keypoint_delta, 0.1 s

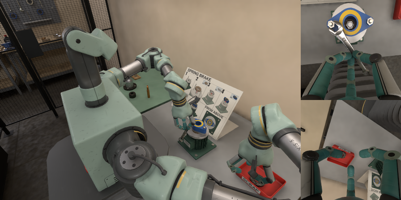R 276 558 332, 0 100 0, -48 0 88, 44, tips 0 -30 132, 26 15 133, -26 15 133. L 110 581 593, 18 98 1, 82 -14 -55, 1, tips 0 13 146, 4 -4 145, -6 -3 146. Base. Camera 758, -6 57 82, 99 10 0

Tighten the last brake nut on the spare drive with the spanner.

R500500500t500500500i500500500m500500500 L502499506519497486479504512t500476485i475516477m528515475 B500500500
